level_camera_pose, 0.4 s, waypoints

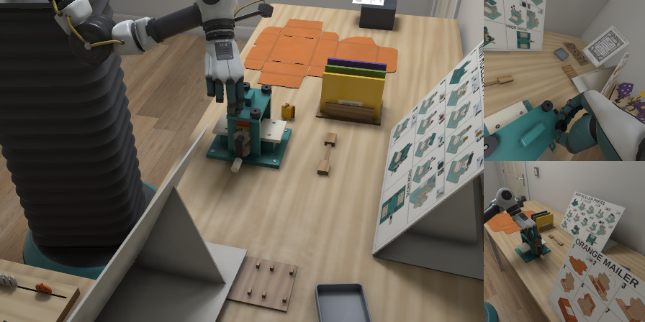R -27 583 951, 0 100 0, 17 1 -99, 16, tips 16 30 124, 24 60 125, 6 62 125, -10 41 64, -21 39 58. Base. Camera 720, -1 61 79, 100 1 0
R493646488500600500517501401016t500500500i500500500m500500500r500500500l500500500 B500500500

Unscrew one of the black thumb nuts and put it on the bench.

R493646487500600501583500444000t500517494i498489496m499492497r500500495l501500497
